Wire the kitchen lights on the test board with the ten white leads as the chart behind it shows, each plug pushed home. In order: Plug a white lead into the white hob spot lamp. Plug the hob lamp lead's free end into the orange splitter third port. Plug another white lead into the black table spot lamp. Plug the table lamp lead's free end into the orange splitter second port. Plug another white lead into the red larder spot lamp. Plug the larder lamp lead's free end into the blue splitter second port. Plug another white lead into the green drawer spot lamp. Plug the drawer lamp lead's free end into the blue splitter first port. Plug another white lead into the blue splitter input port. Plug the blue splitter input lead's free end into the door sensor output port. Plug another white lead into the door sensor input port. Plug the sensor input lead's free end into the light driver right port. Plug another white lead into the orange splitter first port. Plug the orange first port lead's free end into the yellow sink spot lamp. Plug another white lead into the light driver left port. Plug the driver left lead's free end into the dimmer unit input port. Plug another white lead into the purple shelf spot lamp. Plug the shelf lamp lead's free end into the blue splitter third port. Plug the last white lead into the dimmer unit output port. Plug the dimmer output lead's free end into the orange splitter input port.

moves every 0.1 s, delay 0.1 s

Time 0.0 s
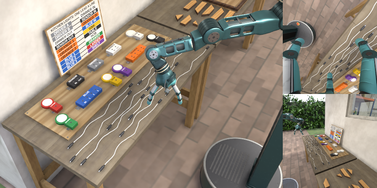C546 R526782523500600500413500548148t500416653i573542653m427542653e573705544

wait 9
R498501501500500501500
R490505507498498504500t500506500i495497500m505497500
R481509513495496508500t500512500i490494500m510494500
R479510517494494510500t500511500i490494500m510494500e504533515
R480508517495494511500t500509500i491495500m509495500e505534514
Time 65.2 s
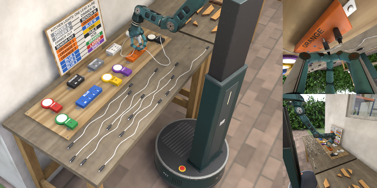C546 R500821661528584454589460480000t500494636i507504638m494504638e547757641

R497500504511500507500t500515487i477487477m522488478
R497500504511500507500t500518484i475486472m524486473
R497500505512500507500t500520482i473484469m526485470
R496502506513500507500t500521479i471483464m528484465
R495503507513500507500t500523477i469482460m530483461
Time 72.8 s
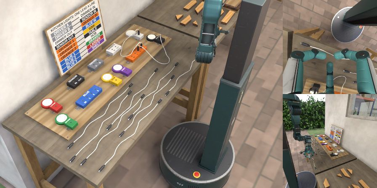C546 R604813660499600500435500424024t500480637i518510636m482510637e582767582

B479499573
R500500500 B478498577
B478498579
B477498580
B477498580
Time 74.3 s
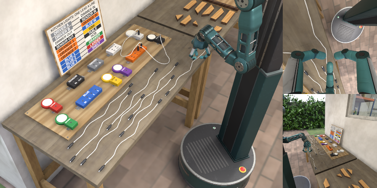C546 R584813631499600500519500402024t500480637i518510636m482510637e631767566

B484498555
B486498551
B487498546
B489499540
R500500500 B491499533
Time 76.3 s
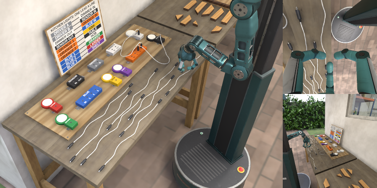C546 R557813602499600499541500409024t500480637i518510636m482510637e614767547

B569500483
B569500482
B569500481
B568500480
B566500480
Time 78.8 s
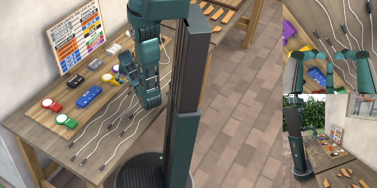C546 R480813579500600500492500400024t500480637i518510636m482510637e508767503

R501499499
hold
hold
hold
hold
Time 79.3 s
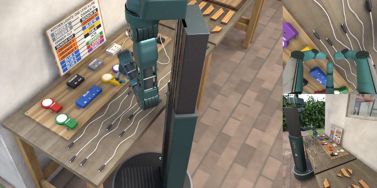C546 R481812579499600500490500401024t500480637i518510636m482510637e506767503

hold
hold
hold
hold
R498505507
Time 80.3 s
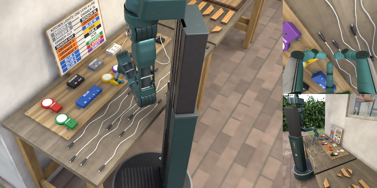C546 R478820587500600499492499400024t500480637i518510636m482510637e503768509

R499506503
hold
hold
R502509501500499500500t500498500i501501500m498501500
R503520503
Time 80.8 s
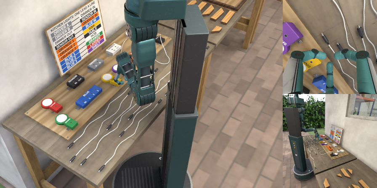C546 R478824589500600500493500400024t500480637i518510636m482510637e502769510

R503526503500499500500
R503526502
R502520501
R500512500
R500506500
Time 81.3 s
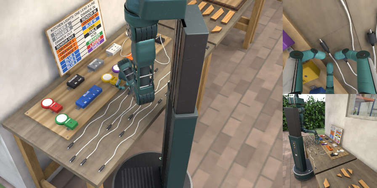C546 R479836590500600500494500400028t500478637i519511636m480511637e501769512

hold
hold
R499503499t500504500i497499501m503498500
R499504499t500505500i496498501m504498500
Rt500505500
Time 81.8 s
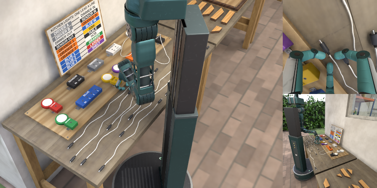C546 R479837590500600501494501400026t500479636i518510636m481511636e501769512

Rt500504500i496498501m504498500
Rt500503500i497498501m504498500
Rt500504500i497498501m504498500
Rt500504500i496498500m504498500
Rt500504500i496498500m504498500
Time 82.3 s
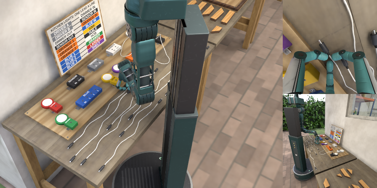C546 R479838590500600500494500400012t500486636i512507636m487508636e501769512

Rt500504500i496498500m504498500
Rt500504500i496498500m504498500
Rt500505500i495497500m504497500
R500500500t500505499i495497499m505497499
R500497500t500506499i497498499m506497499
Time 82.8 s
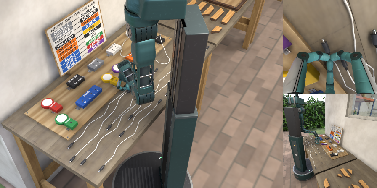C546 R479838590500600500494500400003t500491638i508505638m490505638e501769512

R500492500t500506496i492495494m508496494
R499486500t500516487i479488480m520489481
R497482499t500523477i470483464m528484465
R496482498t500524476i470483462m530483463
R496484498t500521480i473484467m527484468
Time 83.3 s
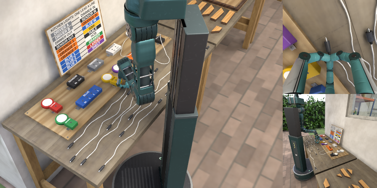C546 R478832590500600500494500400000t500494637i506504638m492504638e502769511

R497490499t500518484i476486474m524486474
Rt500515487i479488479m520488479
R500500500t500512490i483490484m517490484
hold
Rt500513490
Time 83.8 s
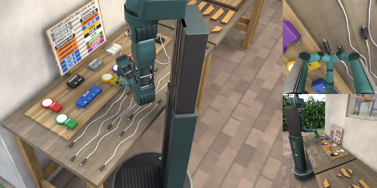C546 R477828589500600500494500400000t500494636i506504638m493504638e502769511

R499490500499498501500
R498476499498496503500
R493461497496494504500
R486451492494493505500
R473456485493492505500t500514488i480489481m519489481
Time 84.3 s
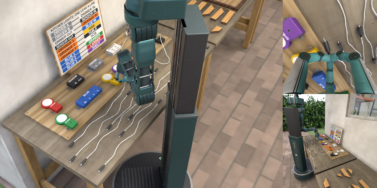C546 R476818588497600497500497400000t500494637i506504638m493504638e501769512

R459469477493491505500t500517486i478487477m522487477
R450484472492491505500t500519483i475486472m524486472
R447494470492491506500t500521480i473484468m527485468
R446500468492491506500t500523478i471483464m529483464
R445501468492492505500t500524476i470483461m530483461
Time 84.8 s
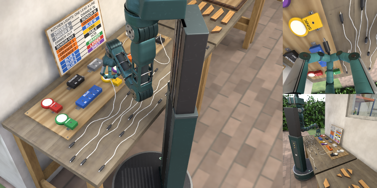C546 R454804576489598483517485402000t500494636i506504637m493504638e499769518

R445500469492492505500
R446500469492491505500
R445501469491491504500
R445501469491492504500
R445500469492492504500
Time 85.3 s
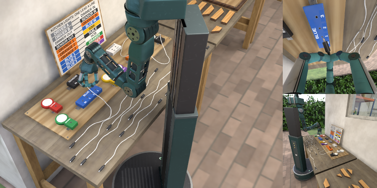C546 R425804558486593467534473410000t500494636i506503637m493504637e489768525

R445500469492492504500
R445501469491492504500
R445503469491492503500
R450512475492492503500
R457524483492493503500
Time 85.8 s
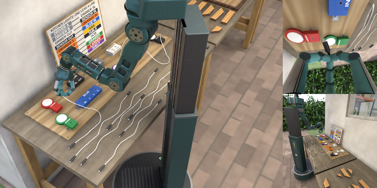C546 R395804541487586451549462422000t500494636i506503637m493504637e470763530

R471527492494495502500
R486522499496497501500
R496514502
R500506501500500501500t500523477i470483462m529483462
Rt500521481i473484468m527485468
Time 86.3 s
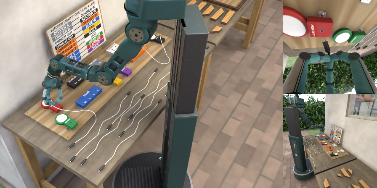C546 R382815537491580441557456431000t500494636i506504637m493504637e459758534

Rt500518484i476486474m524486474
Rt500515488i479488480m520489480
Rt500512490i482490484m517490484
hold
Rt500513490
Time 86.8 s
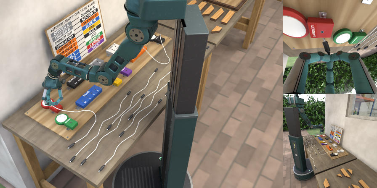C546 R382815536490581442557457430000t500494637i506504638m493504638e459758534

hold
hold
hold
hold
hold
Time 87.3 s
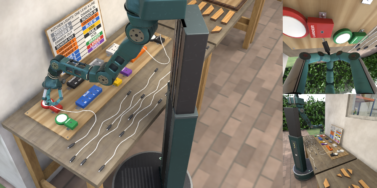C546 R382815536490581442557457430000t500494637i506504638m493504638e459758534

hold
hold
hold
hold
hold
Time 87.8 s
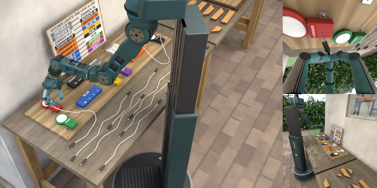C546 R382815536490581442557457430000t500494637i506504638m493504638e459758534

hold
R501503503
R501505505
R501506506499500500500
R502506505
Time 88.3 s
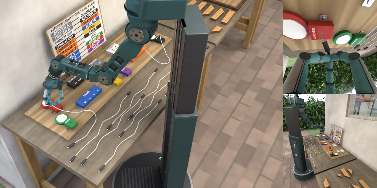C546 R382816538490581442557457430000t500494637i506504638m493504638e459758534

R500505501
R498505497
R497505495
R498504495
R499503497502500500500
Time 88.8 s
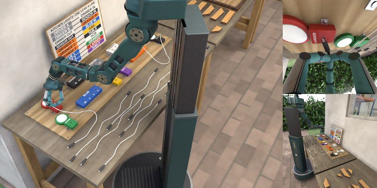C546 R382819538490580441557456431000t500494637i506504638m493504638e458757535

R501501500504500500500
R502500503507500499500t500514488i480489481m519489481
R501500504510500498500
R501500505512500498500t500516486i478487477m522488477
R501500506513500498500t500519484i475486473m524486474
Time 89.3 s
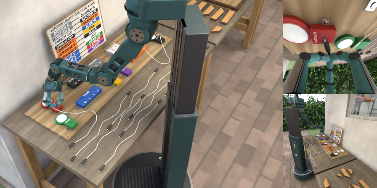C546 R382820538491586449557462427000t500494637i506504638m493504638e459758532

R501501506513500497500t500521480i473484468m526485469
R501502506514500497500t500522478i471483464m528484465
R502502507514500497500t500524475i469482460m530483461
R502503507514500497500
R502504507515500497500t500524476
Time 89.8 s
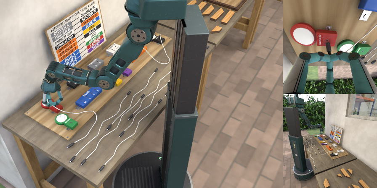C546 R382819541494596472555480419000t500494636i506504637m493504638e459759528

R502505507515500497500
R502506507514500497500
R502507507513501497500
R503508505508501497500
R503509502
